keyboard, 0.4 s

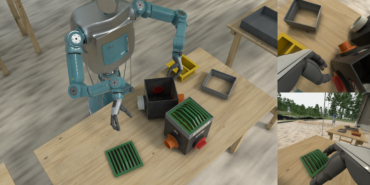R -114 1243 793, 44 81 -39, -62 -4 -79, 93, tips 15 -7 124, 21 101 125, 4 101 125. L 170 1276 1162, -64 58 -51, -66 -75 -2, 24, tips 15 -27 125, 21 -67 126, 4 -66 125. Base. Camera 1397, -2 78 63, 100 3 0

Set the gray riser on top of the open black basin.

R> a72 f42 s35 e15 j1 L> d65 f1 w10 i3 e10 l12
